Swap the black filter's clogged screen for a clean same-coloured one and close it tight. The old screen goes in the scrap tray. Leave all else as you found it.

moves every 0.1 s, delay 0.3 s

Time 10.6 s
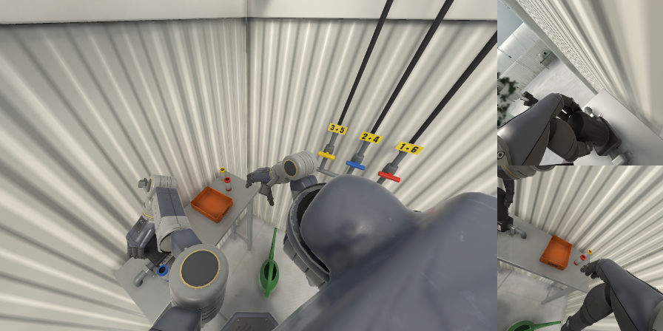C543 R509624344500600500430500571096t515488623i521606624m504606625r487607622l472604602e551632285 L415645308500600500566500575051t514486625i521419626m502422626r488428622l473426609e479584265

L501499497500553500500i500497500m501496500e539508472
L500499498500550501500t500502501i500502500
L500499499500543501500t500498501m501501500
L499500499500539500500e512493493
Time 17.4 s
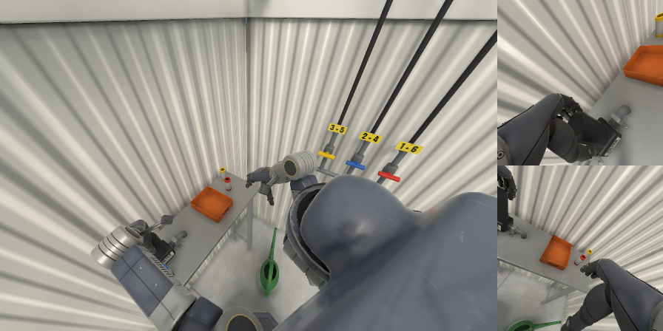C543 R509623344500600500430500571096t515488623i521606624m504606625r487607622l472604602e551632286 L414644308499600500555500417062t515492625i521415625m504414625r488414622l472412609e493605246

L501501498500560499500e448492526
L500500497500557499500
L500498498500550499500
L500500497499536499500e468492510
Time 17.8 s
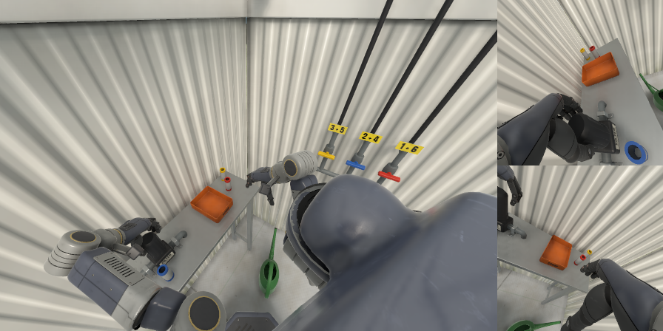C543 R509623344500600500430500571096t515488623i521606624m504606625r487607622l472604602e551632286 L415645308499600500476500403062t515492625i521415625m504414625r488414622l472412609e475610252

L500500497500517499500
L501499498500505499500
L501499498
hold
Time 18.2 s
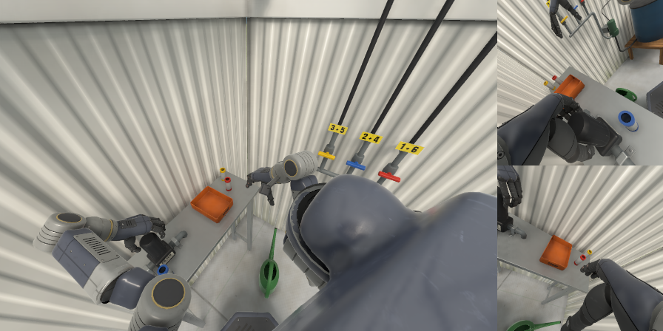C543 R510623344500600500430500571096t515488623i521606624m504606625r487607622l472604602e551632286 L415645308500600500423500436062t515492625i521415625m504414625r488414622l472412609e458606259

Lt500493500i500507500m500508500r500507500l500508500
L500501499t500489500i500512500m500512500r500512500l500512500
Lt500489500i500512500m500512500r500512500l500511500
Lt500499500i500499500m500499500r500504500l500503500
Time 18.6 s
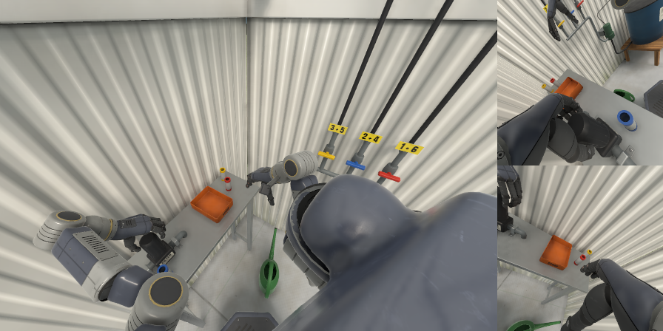C543 R510623344500600500430500571096t515488623i521606624m504606625r487607622l472604602e551632286 L415645308500600500422500438062t515492625i521415625m504414625r488414622l472412609e456605259

L500500498500491500500t501488498i499504499m501499499
L500500498500474500500t502475495i499510498m501502498
L501500499500458500500t503469493i499515497m501506498e537506490
L501499500500447501500
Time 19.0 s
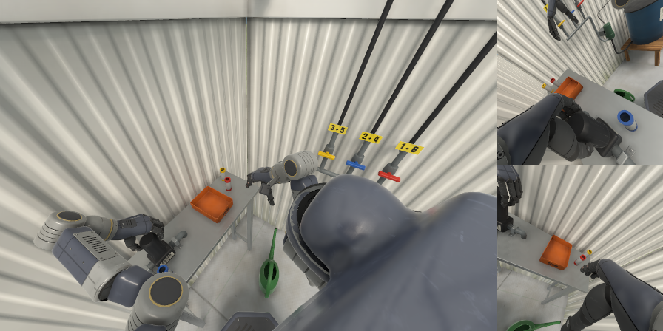C543 R510623344500600500430500571096t515488623i521606624m504606625r487607622l472604602e551632286 L415645308500600500423500436051t515488625i521421626m503422626r488425622l472423609e456605259

L502499500500442501500t504468492i499519496m500510498r500504500l500504500e553503481
L501499500501440500500
L501499500501442500500e550491480
L500499500500447500500
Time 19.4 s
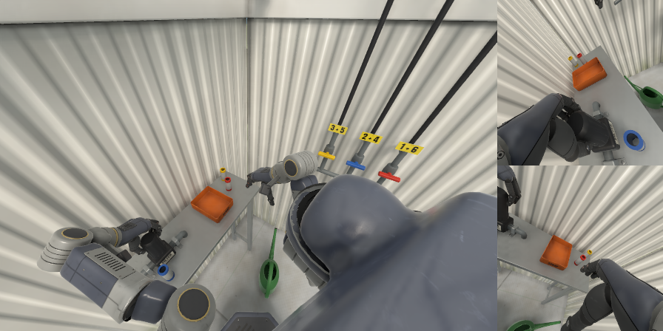C543 R510623344500600500430500571096t515488623i521606624m504606625r487607622l472604602e551632286 L415645308500600499478499403048t514484624i521421625m504422625r487424622l472423610e471608255

L500499500500451501500
L500499500500454501500
L501499500500456501500
L501499500500457500500
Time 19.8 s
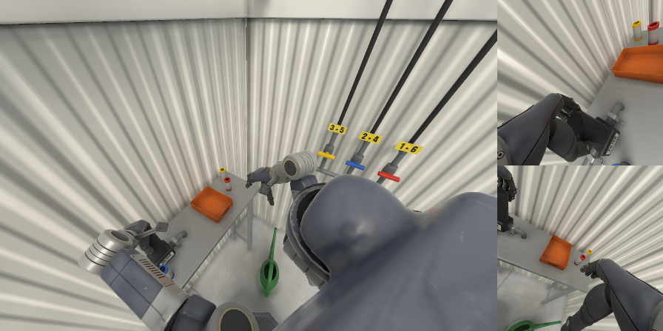C543 R509623344500600500430500571096t515488623i521606624m504606625r487607622l472604602e551632286 L414645308501600500557499418047t514484624i521422625m504423625r487428622l472426610e491605248

L500499500500456500500
L500499500500455501500
L500499500500452501500e483489521
L500500500500447500500
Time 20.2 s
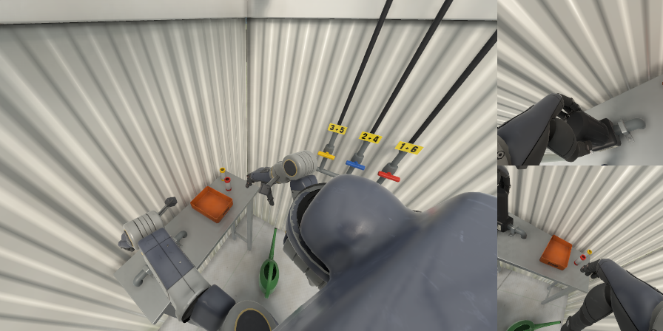C543 R509623344500600500430500571096t515488623i521606624m504606625r487607622l472604602e551632286 L415645308501600500595499469047t514484624i521421625m504422625r487428622l472426610e498598247

L500499500500445500500
L499499499500450500500t506469492i500520496e460478531
L499499499500464500500
L499499499500482500500
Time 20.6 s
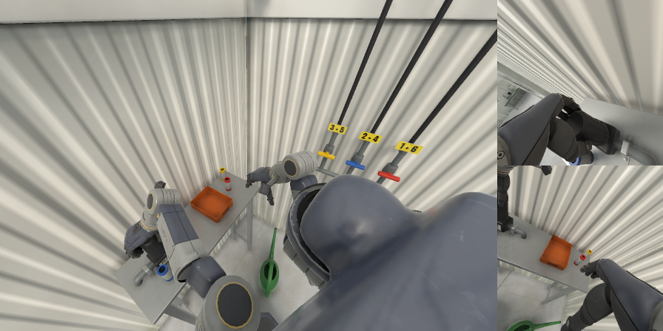C543 R509623344500600500430500571096t515488623i521606624m504606625r487607622l472604602e551632286 L415645308500600500591500542047t514484624i521421625m504422625r487428622l472426610e491593256

hold
hold
L499499499
Lt502483497i499511499m500506499
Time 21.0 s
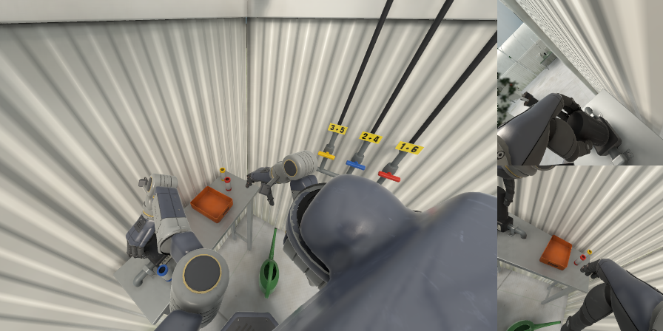C543 R509623344500600500430500571096t515488623i521606624m504606625r487607622l472604602e551632286 L415645308500600500565500576047t514484624i521421625m504422625r487428622l472426610e478587264

L499498499t500498500i500501500m500501500
Lt500501500i500499500m500499500r500498500l500498500
L500498498t500502500i500497500m500497500r500497500l500497500
L500498499500508500500t500503500i500496500m500496500r500495500l500495500
L500499499500526500500t501508500i500493500m500493500r500490500l500489500
L501500498500542500500t501507500i500496500m500495500r500489500l500489500e536516476
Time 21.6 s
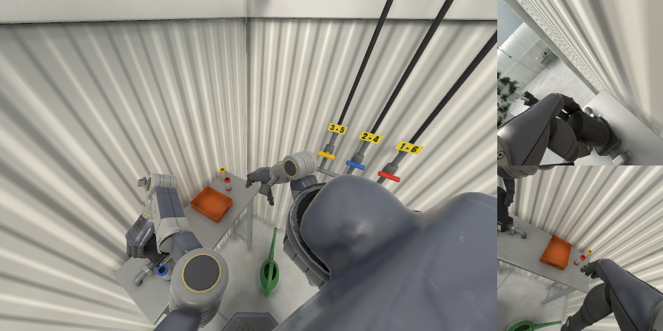C543 R509623344500600500430500571096t515488623i521606624m504606625r487607622l472604602e551632286 L415644308500600500565500576051t514486624i521419625m503421625r487427622l472426610e478587265

L501499498500551500500t501504500i500499500
L501499498500554500500
L500499498501552501500t500499500e525510475
L499500498501548501500e513514479
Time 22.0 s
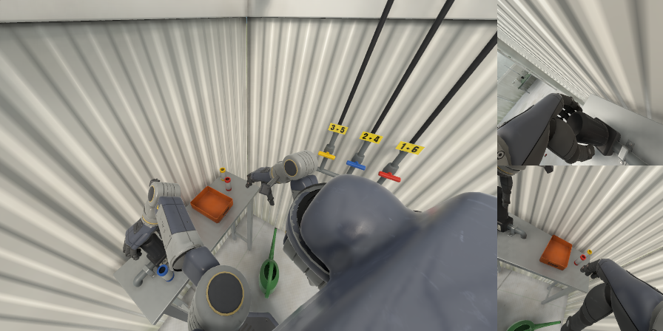C543 R510623344500600500430500571096t515488623i521606624m504606625r487607622l472604602e551632286 L415644308501600500592499540064t515493624i521414625m503415625r487416622l472414610e487591258

L499500498500546501500e497529480
L499499498500545501500e488530486
L500499499500546500500
L501500499500547500500
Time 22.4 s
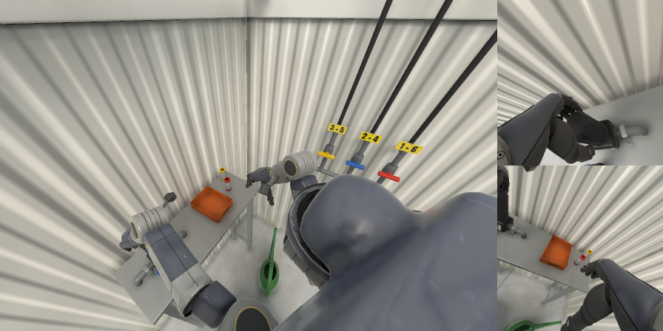C543 R509623344500600500430500571096t515488623i521606624m504606625r487607622l472604602e551632286 L415644308500600500594500467063t515492624i521415625m503414625r487414622l472412610e498597248

L501500499500549500500
L501500499500553499500e461512515
L500500499500557499500
L500501498500560499500e448499524
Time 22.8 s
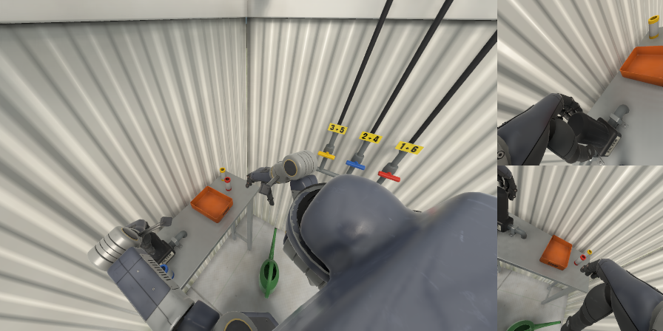C543 R509623344500600500430500571096t515488623i521606624m504606625r487607622l472604602e551632286 L415644308499600500552500414063t515492624i521415625m503414625r487414622l472412610e491608244

L501501497499560499500e449489526
L501500498500555499500
L500499498500547499500e459489516
L500499497500531499500
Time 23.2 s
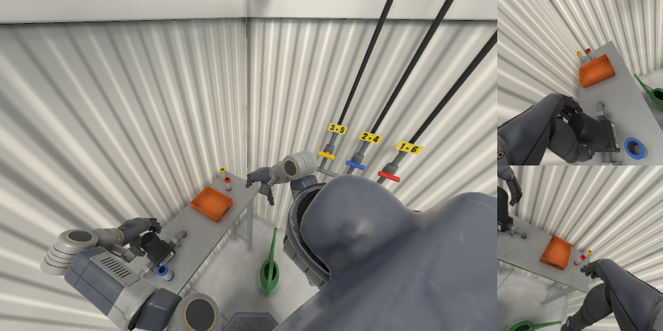C543 R510623344500600500430500571096t515488623i521606624m504606625r487607622l472604602e551632286 L415644308499600500470500405063t515492624i521415625m503414625r487414622l472412610e473611252

hold
L500499498500502500500
hold
L500500498t500498500i500502500m501502500r500501500
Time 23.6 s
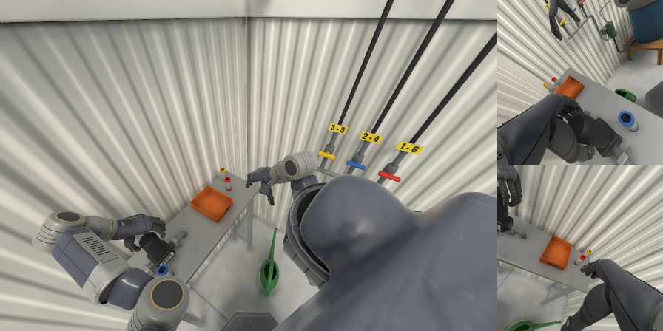C543 R510623344500600500430500571096t515488623i521606624m504606625r487607622l472604602e552632286 L415644308500600500422500437063t515492624i521415625m503414625r487414622l472412610e457607258

Lt500490500i500510500m501510500r500510500l500509500
L500501499t500488500i500512500m500512500r500512500l500511500
L500501499t500488500i500511500m500511500r500511500l500510499
Lt500493499i500502499m500499499r500502500l500502499
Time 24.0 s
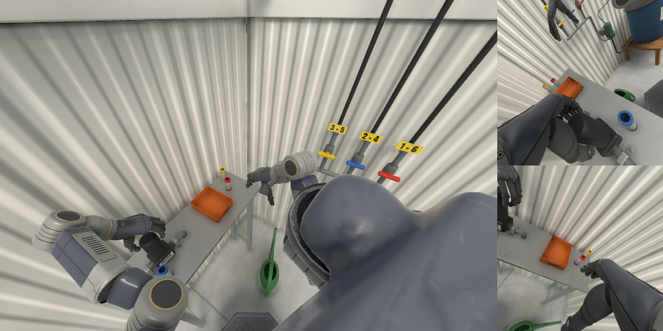C543 R510623344500600500430500571096t515488623i521606624m504606625r487607622l472604602e551632286 L415644308500600500422500437061t515491624i521416625m504415625r487415622l472413610e456607258

L500501498500487500500t501480497i499507499m500500499
L500501498500469500500t502469493i499513497m500504498
L501500499500454500500t503470493i499515498m500506499e540507488
L502500500500445500500t504468492i499519497m500510498r500504500l500503500
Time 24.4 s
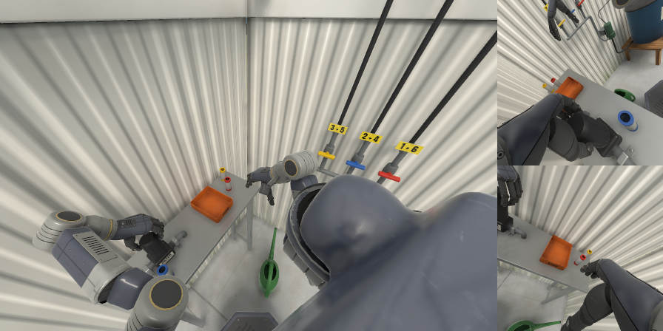C543 R510623344500600500430500571096t515488623i521606624m504606625r487607622l472604602e551632286 L415644308500600500424500435050t515487625i521421625m504422625r487425622l472423609e456607258

L502500500500441500500e553503479
L501499500500440500500i499520496
L501500499500442500500e548491480
L500500499500446501500
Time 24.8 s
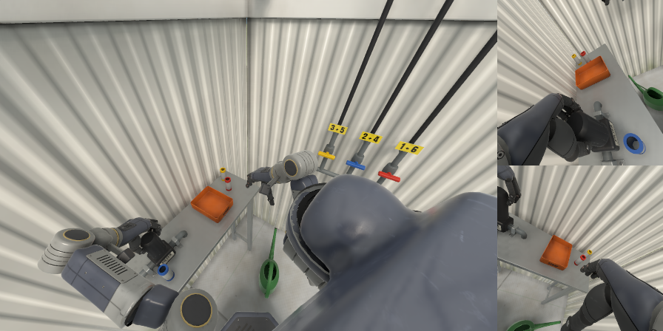C543 R510623344500600500430500571096t515488623i521606624m504606625r487607622l472604602e551632286 L415644308500600500484500401047t514484624i521421625m504422625r487426622l472424609e471610254

L500500499500450501500
L500500499500453501500
L500500499500455500500
L500500499500455500500
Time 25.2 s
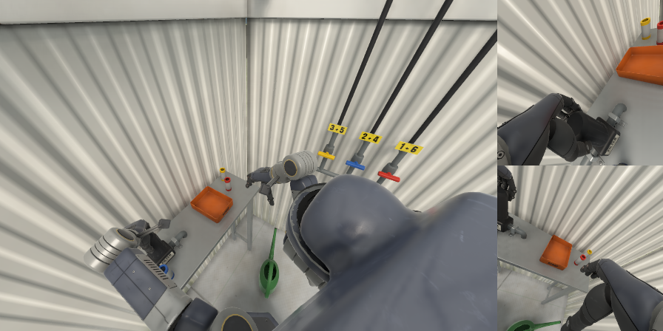C543 R509624344500600500430500571096t515488623i521606624m504606625r487607622l472604602e551632286 L415645308501600499562499422047t513484624i521421625m503422625r487428622l472425609e491607246

L501500499500454500500
L501500499500453501500
L500500499499448500500e478483528
L500500499499444500500
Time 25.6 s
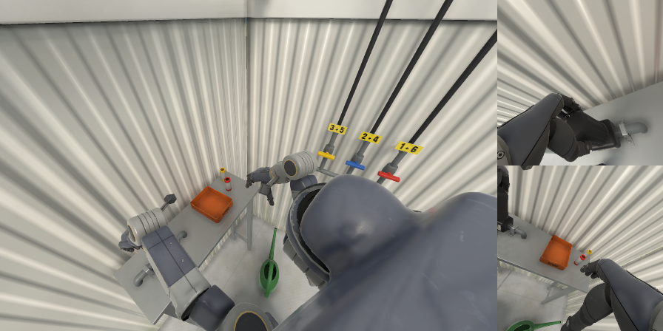C543 R509624344500600500430500571096t515488623i521606624m504606625r487607622l472604602e551632286 L415644308501600500598499478047t514483624i521421625m503422625r487428622l472425609e497600247

L500500499500448500500
L500500498500457500500e464478527
L500499498500475500500t506470492m501510498
L500499498500491500500
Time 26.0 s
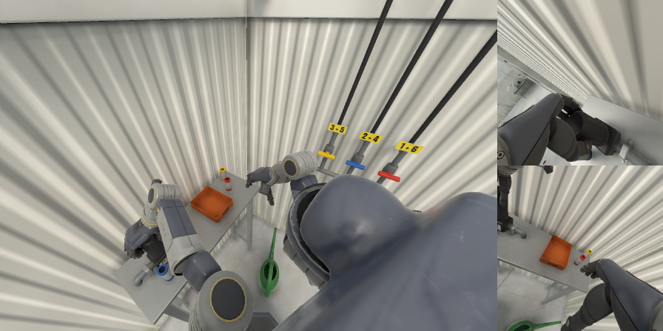C543 R509623344500600500430500571096t515488623i521606624m504606625r487607622l472604602e551632286 L415644308500600500585500552047t514483624i521421625m503422625r487428622l472425609e488593257

hold
hold
Lt502476495i499516498m500507499
Lt500492499i500505500m500502500
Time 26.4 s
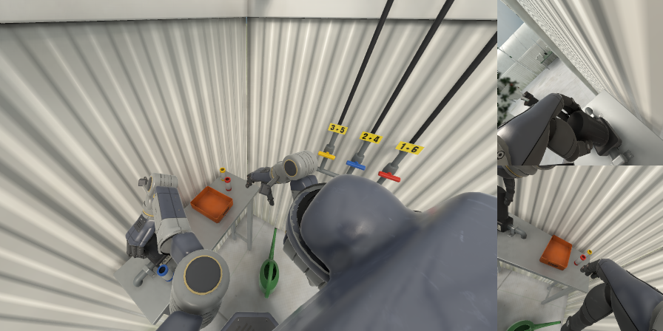C543 R510623344500600500430500571096t515488623i521606624m504606625r487607622l472604602e551632286 L415644308499600500565500576047t516483624i521421625m504422625r487428622l472425609e479588264

Lt500501500i500499500m500499500r500499500l500499500
L500499498500503500500t500502500i500498500m500498500r500497500l500497500
L500499498500518499500t500503500i500497500m500497500r500496500l500496500
L500499499500536499500t500504500i500496500m500496500r500495500l500495500
L501499498500550500500t499508500i500494500m501493500r500488500l500489500e538520470
L501499498501556501500t499506500i500497500m501496500l501491500
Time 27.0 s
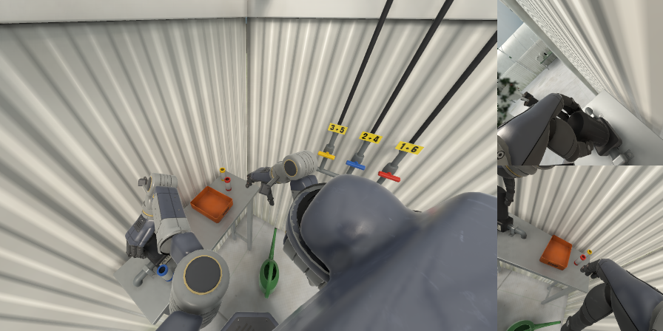C543 R509623344500600500430500571096t515488623i521606624m504606625r487607622l472604602e551632286 L415644308500600500566500575051t516486624i521419626m503420625r487427622l472425609e479588264

L500499498501554501500t499503500i499500500
L499499498500550501500i500501500
L499500498500547500500t500499500i500501500e499527479
L500500498500546500500e488532482
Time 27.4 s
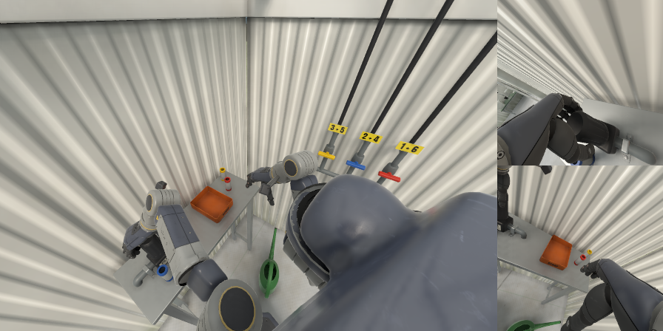C543 R509623344500600500430500571096t515488623i521606624m504606625r487607622l472604602e551632286 L415644308501600500599499517064t515492624i521413626m504414626r487416622l472414609e493596252

L500499499500547500500
L501499499500548500500
L501500499500549500500
L501501499500552500500
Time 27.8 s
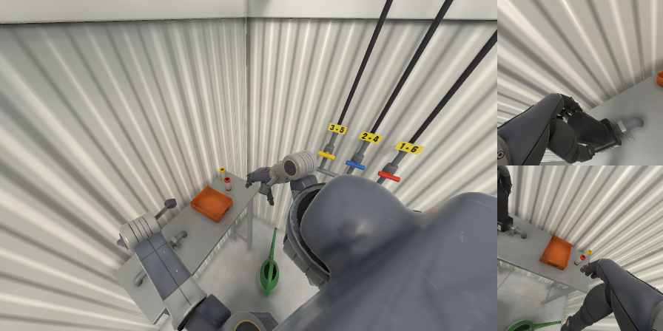C543 R509623344500600500430500571096t515488623i521606624m504606625r487607622l472604602e551632286 L415644308500600500585500448063t515492624i521414626m504414626r487414622l473413609e494606243

L500501498500557499500e456506520
L500501498500559499500
L501500498500560499500e451489527
L501500498499556499500
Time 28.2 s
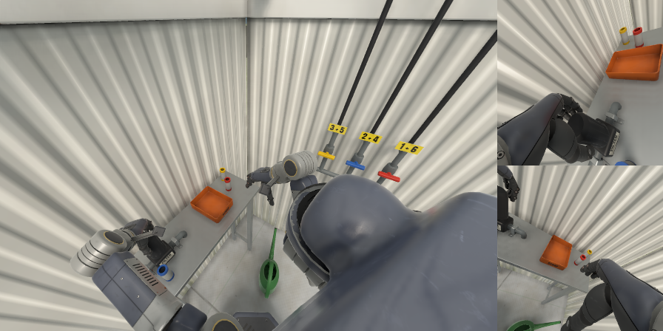C543 R509623344500600500430500571096t515488623i521606624m504606625r487607622l472604602e551632286 L415644308499600500528500404063t515492624i521414626m504414626r487414622l473413609e483613245

L501499498500549499500e458486519
L500499497500535499500
L500499497500516499500
hold
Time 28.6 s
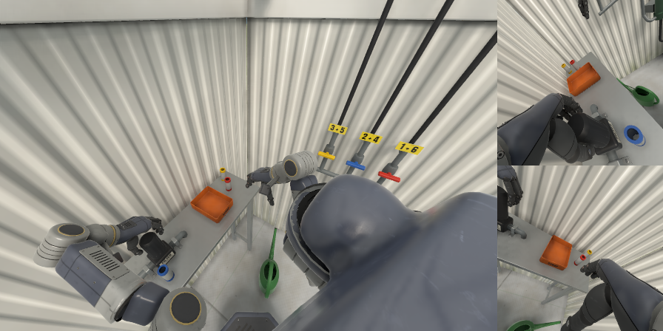C543 R510624344500600500430500571096t515488623i521606624m504606625r487607622l472604602e551632286 L415644308499600500445500416063t515492624i521414626m504414626r487414622l473413609e463610255

L500499498500500500500
L500499498
L500500499t500492500i500508500m500509500r500508500l500509500
L500501499t500488500i500511500m500512500r500512500l500513500
